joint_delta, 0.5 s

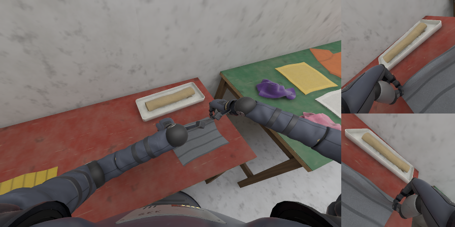R joints 46 56 -68 106 44 -47 31, 529 -215 866, 1 1 -100, 91 42 1, 0, tips 15 37 124, 17 48 125, 6 45 63, -10 43 56, -22 42 51. L joints 26 9 -64 110 -11 -109 78, 428 6 867, 2 1 -100, -94 -35 -2, 0, tips 15 -38 124, 17 -50 125, 7 -45 63, -10 -43 56, -22 -41 51. Torso joints 753. Base. Head 0 54. Camera 123 0 1455, 58 0 -81, 0 -100 0

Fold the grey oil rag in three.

R495497498494495507500500t505538480i507465477m500500500r500500500l500500500 L497502499494498508502500t505463480i508536476m500501501r500500500l500500500 T552 B500500500 E499500
